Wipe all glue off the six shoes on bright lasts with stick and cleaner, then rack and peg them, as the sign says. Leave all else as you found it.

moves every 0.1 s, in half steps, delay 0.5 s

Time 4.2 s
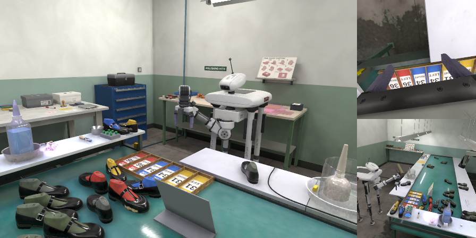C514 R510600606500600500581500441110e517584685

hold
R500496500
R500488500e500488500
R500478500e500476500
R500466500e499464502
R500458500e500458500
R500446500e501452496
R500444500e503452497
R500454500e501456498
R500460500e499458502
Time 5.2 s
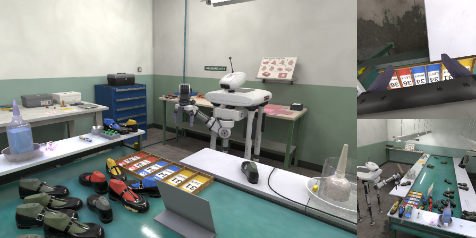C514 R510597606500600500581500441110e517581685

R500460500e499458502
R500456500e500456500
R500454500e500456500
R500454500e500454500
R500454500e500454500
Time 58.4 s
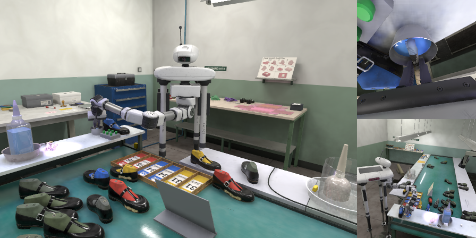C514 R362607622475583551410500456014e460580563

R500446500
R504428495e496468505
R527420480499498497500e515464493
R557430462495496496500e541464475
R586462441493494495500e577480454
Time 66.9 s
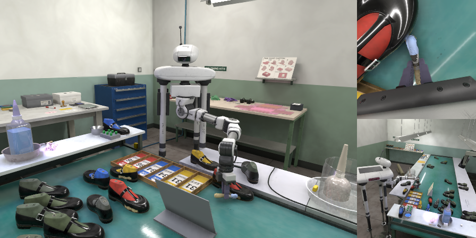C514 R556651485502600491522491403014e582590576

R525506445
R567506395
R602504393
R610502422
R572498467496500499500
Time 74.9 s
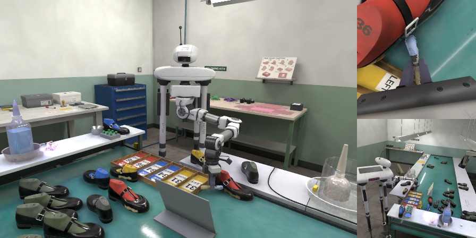C514 R544651500502600492521492403014e588592584

R528472466505564498500
R522480476503546497500
R511490487501526498500
R504496495
R501500498
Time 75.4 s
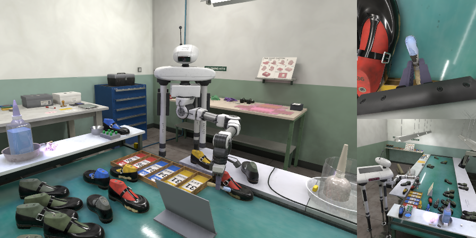C514 R550644491499600497466497406014e583586577

hold
R500502500500498500500
R506508496499484502500
R514518490497464501500
R522528482495442502500e498524499
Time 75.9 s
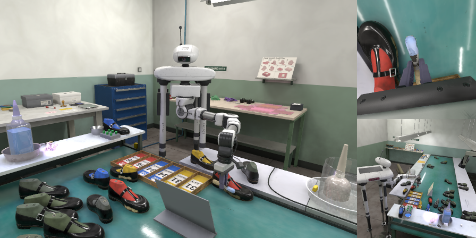C514 R554639485500600500435500424014e579582573

R527536480493426502500
R530538477493418502500
R532538478493418502500
R527530480494432500500
R519524488494448500500
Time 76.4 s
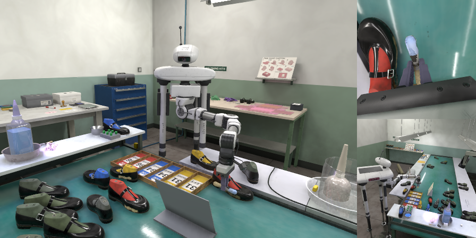C514 R556642484499600499449499414014e579583573

R505512504496468499500
R491506524
R466500540500496500500
R444500552
R439500565
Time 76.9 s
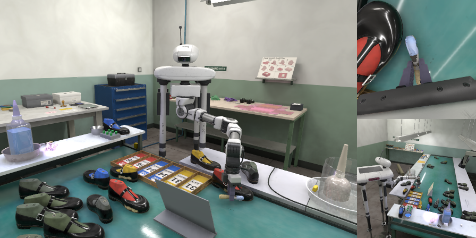C514 R563651478501600493513493401014e578589572

R445498573
R450498575
R454500570506496500500
R466502545
R486504510
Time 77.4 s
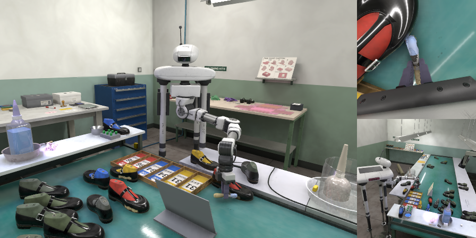C514 R555652486502599490521490403014e583590577

R526506448
R566506397
R599504394
R608502423
R568498468
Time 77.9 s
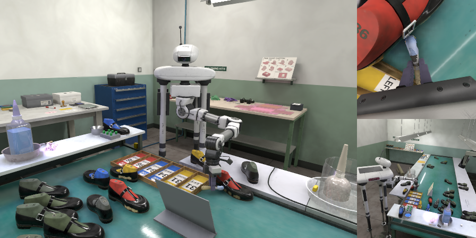C514 R544651500502600491522491403014e588591584

R511498504
R464498533
R443498549
R439498565e526512533
R443498573
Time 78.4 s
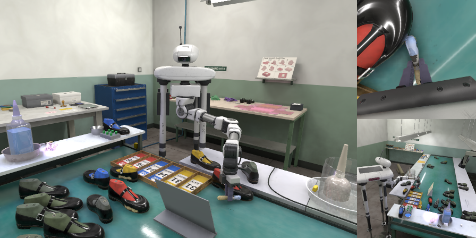C514 R563652480501600493524493403014e579590573

R450498575
R454500570
R466502545
R484504509
R526506448
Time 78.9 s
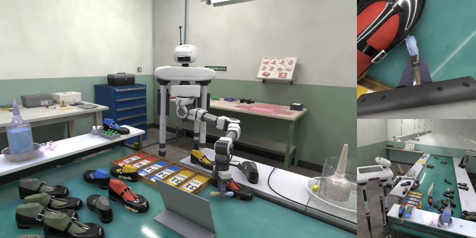C514 R552651489502600491521491403014e583590578

R566506399
R599504394
R608502423
R570498468
R511498504
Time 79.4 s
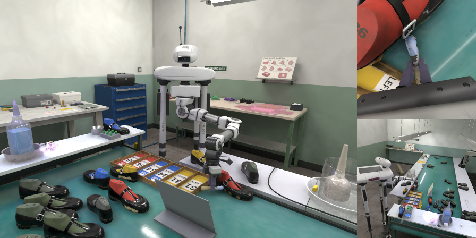C514 R545651498502600492523492403014e587592583

R464498533
R443500549
R439500565
R443498573
R451496574
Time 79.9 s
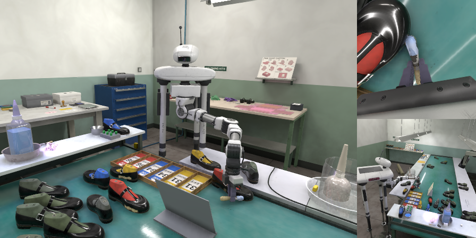C514 R564652480501600493523493403014e579590573

R454500570
R466502545
R479502516504498500500
R499494491506518500500
R514482475504542501500
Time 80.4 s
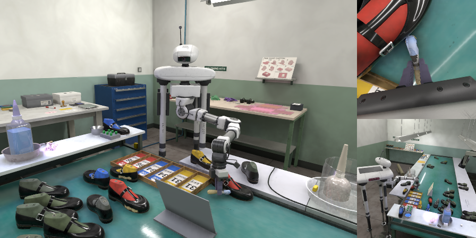C514 R550651493502600491521491403014e585591580

R526470465506566502500
R533464459506580500500
R536464456505584498500
R535466458504580495500
R528472466503564497500
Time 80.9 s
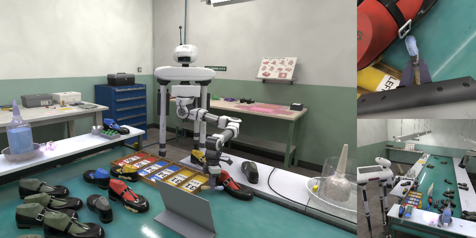C514 R545650498501600494514493401014e587591583

R520480475503548497500
R511490487503526499500
hold
hold
hold
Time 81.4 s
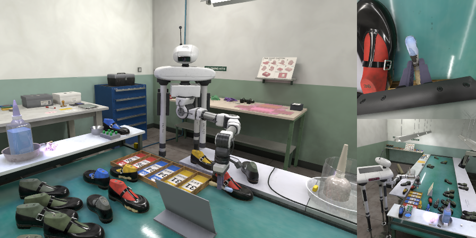C514 R553641488499600499448498414014e582584576

R474494518500502500500
R446486535503504503500e510506512
R417476556504506506500e511504511
R400472567506506507500
R388470576508506507500
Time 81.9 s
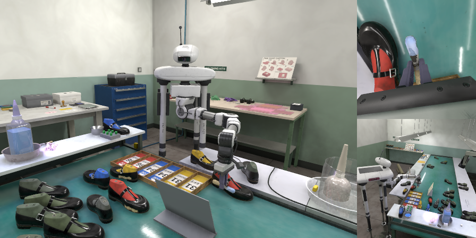C514 R554639485500600500435500424014e579582572

R386468577509506510500
R385468579509506510500
R385468579508506507500
R383466578508506507500
R383468578510508508500
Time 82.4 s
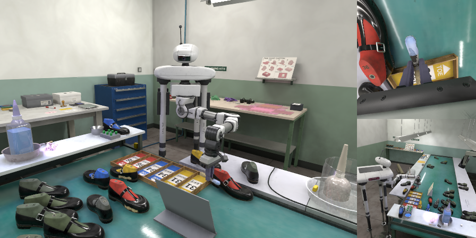C514 R537634498497600503432500426014e582582575

R384468576510508508500
R384468576508506507500
R385466579508506507500
R385466579507506509500
R386468577510508508500e446496456
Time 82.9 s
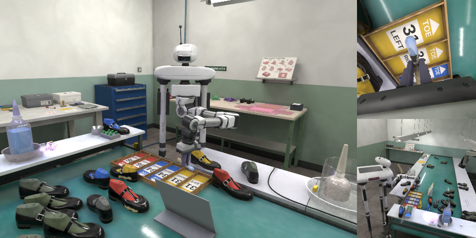C514 R508626518491599510428500430014e580580574

R386468577510508508500e435496452
R386466577508506507500e428492454
R385464579508506507500
R388470577508506507500
R386466575508508507500
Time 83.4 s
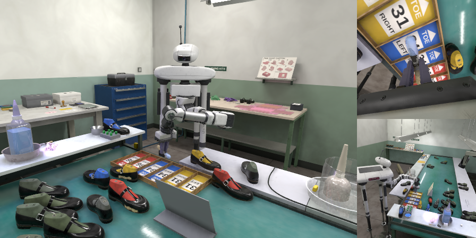C514 R479618539485597517424500435014e571577565

R386468577508506507500
R386466577510506508500e392486468
R388466577510506508500e392488474
R388468577508508507500e389484482
R388468577508506507500e384482491
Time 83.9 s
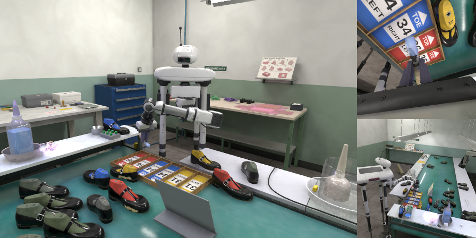C514 R450609559482595525420500440014e551574553

R388466576509506505500e386484498
R388466576509506505500e380486506
R388468577508506507500
R386468577508506507500
R388466576508506507500
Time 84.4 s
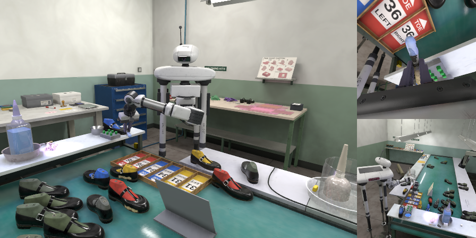C514 R421601579479592533416500445014e524569546

R388466576509506505500
R388472576509506505500
R388486576509506505500
R397504570508506507500
R427530547
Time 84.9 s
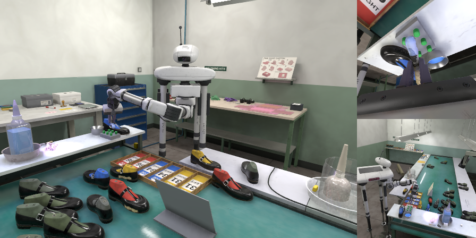C514 R392592600477588542413501450014e493565549

R462546522503502503500e469534514
R487534506
R498516499
R501502498
hold
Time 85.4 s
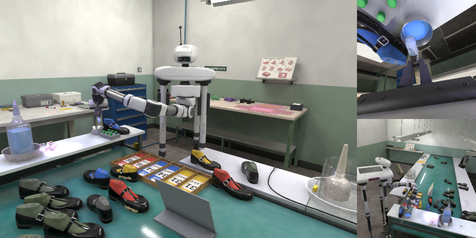C514 R365589620476583550411501455014e464563562

R501504498
R501518498
R501536498
R501546498
R501548498
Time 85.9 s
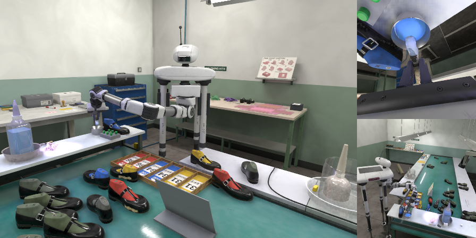C514 R362594621476583550410500456014e460567564

R500544500
R500540500
R500524500
hold
hold
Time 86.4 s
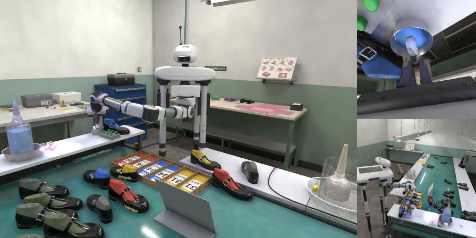C514 R362602621476583550410501456014e461570563

hold
hold
R500486500
R500470500
R500446500
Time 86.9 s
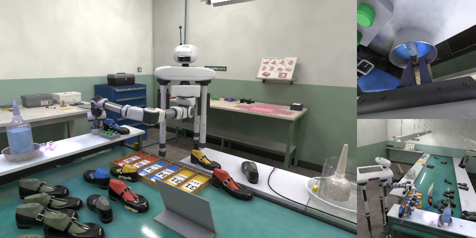C514 R362608621476583550410501456014e461574562

R504430495500504500500
R520424469494522498500
R544438435489542496500
R562476404482562496500
R571516386480574497500
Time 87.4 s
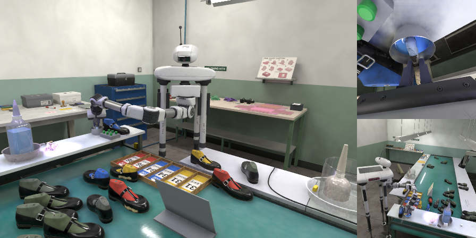C514 R362604621476583550410501456014e461572562

R574542378477580498500
R572550375477580500500e521494489
R573550374477580504500e533470485
R572550371478578507500e546460481
R569548372481578510500e551472477
